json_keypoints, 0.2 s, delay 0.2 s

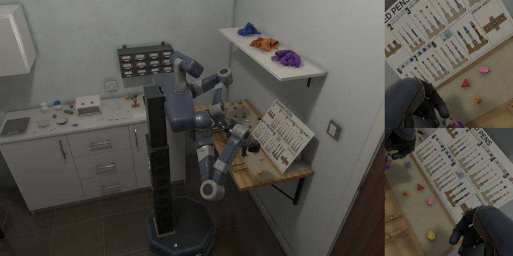R 320 -292 1066, 0 0 -100, 87 49 0, 13, tips 17 27 106, 18 66 108, 6 43 74, -10 40 66, -21 39 59. L 340 -66 1014, 0 0 -100, -100 -7 0, 8, tips 18 -30 106, 18 -64 108, 6 -43 74, -10 -41 66, -22 -39 60. Base. Camera -297 -1358 2062, 23 79 -57, 96 -28 0
{"right": {"points": [320.1, -292.4, 1186.2, 305.9, -300.2, 1066.1, 334.5, -283.9, 1066.2], "thumb": [17.0, 26.8, 106.3], "index": [17.5, 66.4, 107.6], "middle": [6.2, 43.2, 73.9], "ring": [-9.7, 40.3, 65.8], "little": [-21.4, 39.4, 59.2]}, "left": {"points": [340.1, -65.7, 1133.9, 326.0, -67.2, 1013.9, 354.3, -65.2, 1013.9], "thumb": [17.9, -30.1, 106.5], "index": [17.6, -63.8, 107.9], "middle": [6.1, -43.1, 73.8], "ring": [-10.2, -40.5, 66.5], "little": [-21.6, -38.7, 59.8]}, "base": [0.0, 0.0, 0.000]}

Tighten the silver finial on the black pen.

{"right": {"points": [320.2, -291.7, 1186.4, 305.9, -299.5, 1066.3, 334.6, -283.2, 1066.4], "index": [17.5, 66.3, 107.5], "middle": [6.2, 43.6, 73.4], "ring": [-9.7, 40.3, 65.9], "little": [-21.2, 39.5, 59.3]}, "left": {"points": [342.3, -63.6, 1134.2, 331.7, -64.5, 1014.2, 352.8, -63.1, 1014.2], "thumb": [17.9, -34.6, 106.5], "index": [18.6, -59.3, 107.9], "middle": [6.1, -43.5, 73.4], "little": [-21.3, -38.6, 59.9]}, "base": [0.0, 0.1, 0.000]}
